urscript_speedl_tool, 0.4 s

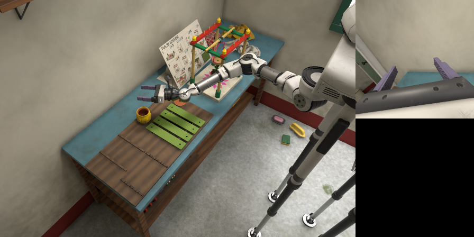R -194 939 972, -100 -1 9, 8 21 98, 96. Base. Camera 1189, -1 76 65, 100 1 0

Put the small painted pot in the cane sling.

speedl(in_tool([-0.195, 0.022, -0.019, -0.71, 0.00, -0.14]), a=5)
rq_move(32)
set_base([0.000, 0.000, 0.000])
